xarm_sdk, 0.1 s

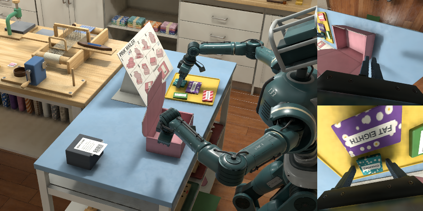R 571 -456 22, 27 -1 -96, 8 100 1, 87. L 486 198 146, 15 -51 -85, 11 86 -50, 8. Base. Camera 195 1510 1199, 20 -81 -56, -97 -26 3
right.set_servo_cartesian([571.2, -456.1, 22.4, 179.6, 15.6, 175.4])
right.set_gripper_position(671)
left.set_servo_cartesian([486.5, 198.3, 145.7, -149.5, 10.7, 178.9])
left.set_gripper_position(64)
base.move(0.0, 0.0, 0.0)

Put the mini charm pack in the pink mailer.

right.set_servo_cartesian([571.3, -456.0, 18.9, 179.6, 15.7, 175.4])
left.set_servo_cartesian([486.5, 198.0, 145.2, -149.5, 10.7, 178.9])
left.set_gripper_position(71)
base.move(-0.1, 0.1, 0.0)
